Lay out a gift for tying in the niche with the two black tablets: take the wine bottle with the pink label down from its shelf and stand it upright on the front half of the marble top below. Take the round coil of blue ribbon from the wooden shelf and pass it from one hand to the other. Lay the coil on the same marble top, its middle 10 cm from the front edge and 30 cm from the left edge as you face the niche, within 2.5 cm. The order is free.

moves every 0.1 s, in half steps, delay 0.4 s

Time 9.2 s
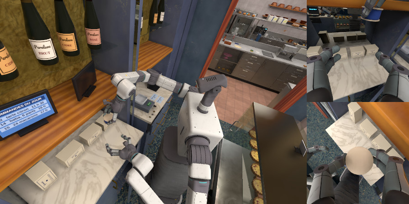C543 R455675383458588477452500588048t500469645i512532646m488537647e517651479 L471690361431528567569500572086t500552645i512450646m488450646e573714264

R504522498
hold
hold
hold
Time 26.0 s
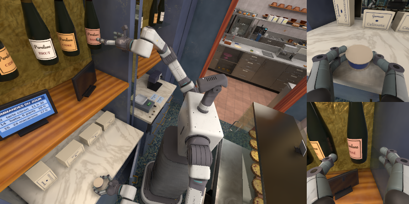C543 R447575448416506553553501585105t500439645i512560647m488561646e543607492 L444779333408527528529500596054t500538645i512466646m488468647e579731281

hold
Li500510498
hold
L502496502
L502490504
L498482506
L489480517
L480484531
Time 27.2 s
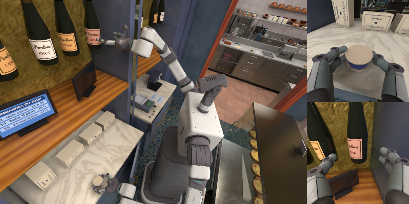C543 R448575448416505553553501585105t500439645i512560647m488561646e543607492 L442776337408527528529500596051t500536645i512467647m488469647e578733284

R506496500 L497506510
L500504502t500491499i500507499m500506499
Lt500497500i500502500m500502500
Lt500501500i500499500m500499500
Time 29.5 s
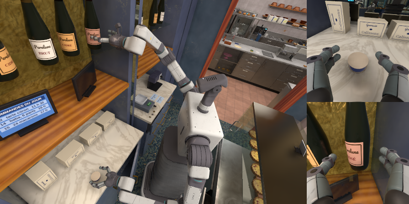C543 R434575457416506554554501584105t500439645i512560647m488561646e540610491 L442765342408528528529500596087t500553646i512448647m488448647e584737291

R460498529i500495500m500494500 L522480494
R472498522i500495500
R487498513t500501501i500498501m500498501 L502496502
Rt500509501i500492501m500492501
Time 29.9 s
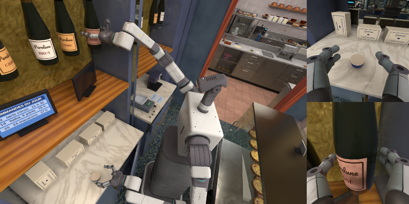C543 R421576465416506553554501584105t500439645i512560647m488561646e537612489 L451756339408527528529500596088t500553646i512448647m488448647e592736290

Rt500501500i500498500m500498500
Rt500503500i500495500m500495500
Rt500497499i500500499m500500499
Rt500502500i500496500m500496500
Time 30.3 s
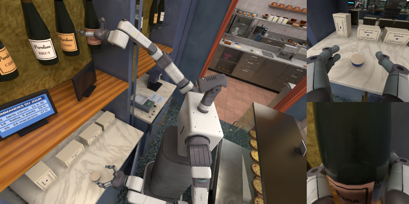C543 R415576468416506553553501585093t500445646i512555647m488555647e535613487 L452754339408527528529500596088t500553646i512448647m488448647e595735289

R502498502t500503500i500496500m500496500
Rt500505500i500495500m500495500
Ri500495500m500495500
Rt500503500i500495500m500495500
Rt500502500i500495500m500495500
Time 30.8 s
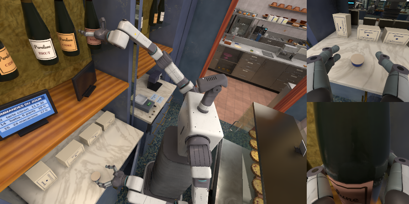C543 R416576468416505553553501585086t500448646i512550647m488550647e535613487 L452754339408527528529500596088t500553646i512448647m488448647e595735289

Rt500503500i500495500m500495500
Rt500503500i500495500m500495500
Rt500504500i500495500m500495500
Ri500495500m500495500
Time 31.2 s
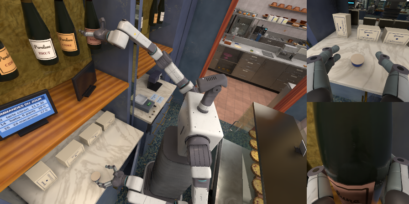C543 R416576468416506553553501585077t500452646i512545647m488545647e535613487 L452754339408527528529500596088t500553646i512448647m488448647e595735289

Rt500504500i500495500m500495500
Rt500505500i500495500m500495500
Rt500505500i500495500m500495500
Rt500505500i500495500m500495500
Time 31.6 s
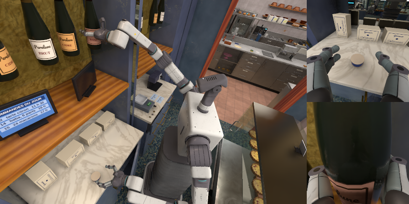C543 R416576468416506553553501585066t500456646i512539647m488539647e535613487 L452754339408527528529500596088t500553646i512448647m488448647e595735289

Rt500500499i500495500m500495500
Rt500499500i500495500m500495500
Ri500500499m500495500
Rt500512499i500494499m500494499
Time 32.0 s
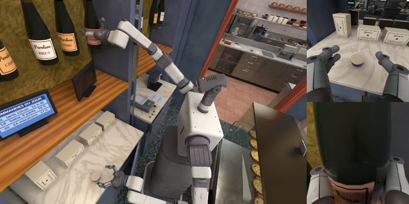C543 R416576468416506553553501585056t500460646i512533647m488533647e535613487 L452754339408527528529500596088t500553646i512448647m488448647e595735289

Rt500524495i500487497m500488497
Rt500532491i500479494m500482494
Rt500527492m500481494
Ri500484496
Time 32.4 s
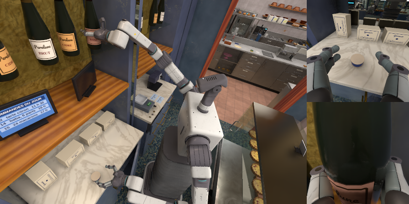C543 R416576468416506553553501585051t500461646i512529646m488528647e535613487 L452754339408527528529500596088t500553646i512448647m488448647e595735289

Rt500524493m500484496
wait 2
R504484502
R508472501
R523470492
R546476479
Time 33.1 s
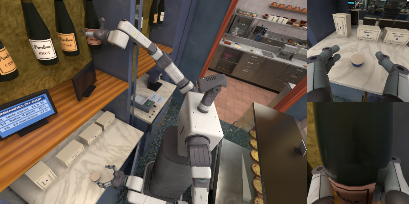C543 R416576468416505553553501585040t500467644i512524644m488525645e535613487 L452754339408527528529500596088t500553646i512448647m488448647e595735289

R571478463
R587480454
R594484444
R594490444
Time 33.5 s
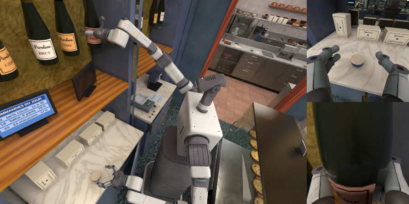C543 R418574466415505553553500585040t500467644i512524644m488525645e536612487 L452755339408528528529500596088t500553646i512448647m488448647e595735289

R594492442
R590498444
R578524445e519480493
R562552448e513484493
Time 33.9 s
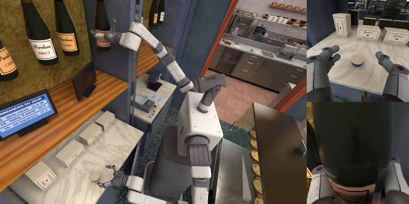C543 R437572455415503553553501585040t500467644i512524644m488525645e541608491 L453754339408527528529500596088t500553646i512448647m488448647e595735289

R543574457498500496500e510488497
R531586464498498496500e504496500
R524596472496496496500e496506506
R524594474496494496500e500502504
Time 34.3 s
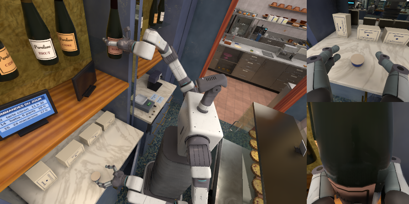C543 R453579442415503553553501585040t500467644i512524644m488525645e545604491 L452754339408527528529500596088t500553646i512448647m488448647e595735289

R526594476496492496500e500502504
R530594478498492496500e490514505
R530596478498490496500e484518505
R525596480496490496500e494504498
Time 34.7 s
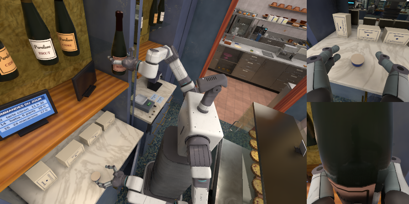C543 R457598436414504551551500586040t500467644i512524644m488525645e546604492 L452755339408527528529500596088t500553646i512448647m488448647e595735289

R523596484496490496500e492504493
R523596484498490496500e482516495
R523598484498490494500e483512487
R519596485498490496500e485502479
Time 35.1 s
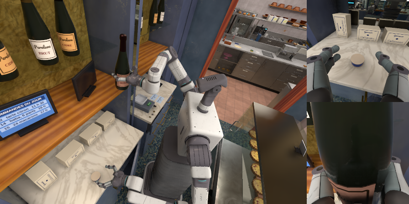C543 R462620430410503544544500590040t500467644i512524644m488525645e544606493 L452754339408527528529500596088t500553646i512448647m488448647e595735289

R519598487498490496500e486498469
R519600489498492496500e481502463
R515598493498494496500e479504454
R512600495498494494500e475512450
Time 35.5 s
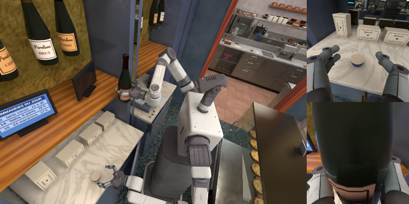C543 R466646425407504536536500593040t500467644i512524644m488525645e541607489 L452755339408527528529500596088t500553646i512448647m488448647e595735289

R508600497498496494500e467524454
R504602498498496496500e466526442
R498600502498498496500e464534443
R494598504e461550457
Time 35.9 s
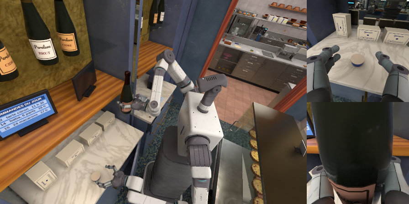C543 R469666423405504531531500595040t500467644i512524644m488525645e537608482 L452754339408527528529500596088t500553646i512448647m488448647e595735289

R489602507498504494500
R485598509498506496500
R479596513498508496500
R475592514498508496500
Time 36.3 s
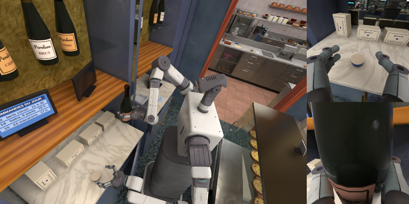C543 R468693423404504529529500596040t500467644i512524644m488525645e527617466 L452754339408527528529500596088t500553646i512448647m488448647e595735289

R469592516498512496500
R465592518498514494500
R459590517498516494500
R457588519498516496500
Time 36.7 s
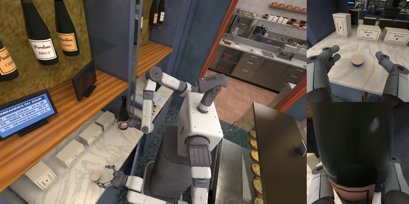C543 R462715425406504534534501594040t500467644i512524644m488525645e518635459 L452754339408527528529500596088t500553646i512448647m488448647e595735289

R459584519498516496500
R463578518498514496500e498586498
R471568514498512496500
R481562513496510496500
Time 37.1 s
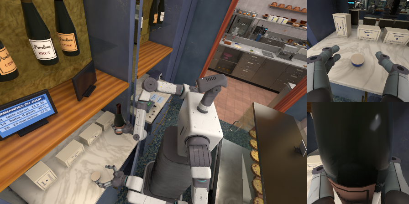C543 R454734428410505544544501590040t500467644i512524644m488525645e515650455 L452754339408527528529500596088t500553646i512448647m488448647e595735289

R489550507496506496500
R496536504
R498516502
hold
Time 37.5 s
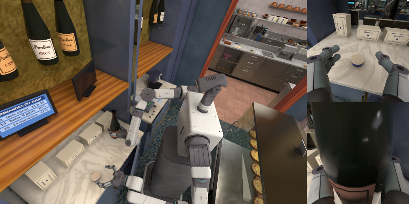C543 R446754432416505554554500584040t500467644i512524644m488525645e515673451 L452755339408527528529500596088t500553646i512448647m488448647e595735289

hold
hold
hold
hold
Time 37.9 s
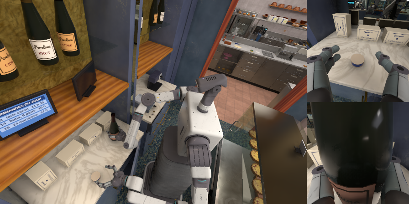C543 R445760432416505554554500584040t500467644i512524644m488525645e516679450 L452755339408527528529500596088t500553646i512448647m488448647e595735289

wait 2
R502494500
R502498500
R504502500
R504502502
R504502502
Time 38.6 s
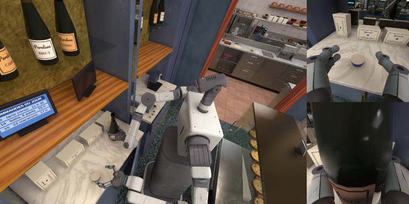C543 R445760432416506554554500584040t500467644i512524644m488525645e516679450 L452755339408527528529500596088t500553646i512448647m488448647e595735289

R504502502
R504502502496500496500
R502504500
R504508500
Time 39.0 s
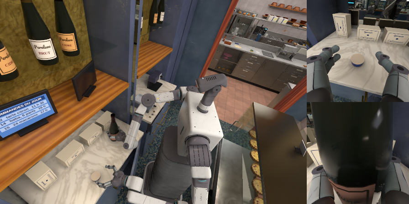C543 R445763432416506554554500584040t500467644i512524644m488525645e516681449 L452755339408527528529500596088t500553646i512448647m488448647e595735289

R504492502498500498500
hold
hold
hold
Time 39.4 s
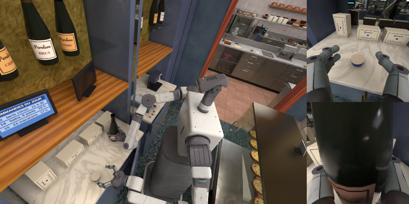C543 R444763432416506554555501584040t500467644i512524644m488525645e516682449 L453754339408527528529500596088t500553646i512448647m488448647e595735289

hold
hold
R502498500500500498500t500517496i500489498m500489498
Rt500505499i500497499m500496499
